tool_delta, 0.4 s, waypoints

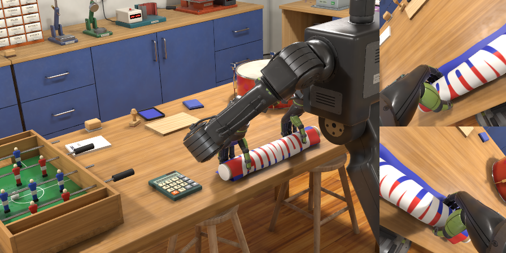R 334 819 1766, 22 94 -28, -59 35 73, 59, tips 16 11 125, 21 85 126, 4 85 126, -13 86 122, -27 87 109. L 119 823 1599, 21 94 -29, 59 -35 -73, 58, tips 16 -10 125, 21 -82 126, 4 -83 126, -13 -85 122, -28 -86 109. Base. Camera 851, -2 39 92, 100 6 0

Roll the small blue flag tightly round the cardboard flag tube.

R500498493487500501524t499487499i500510499m500510500r500510499l500511497 L500503493513500501526t499512500i500485499m500487499r500490500l500490497 B500500500
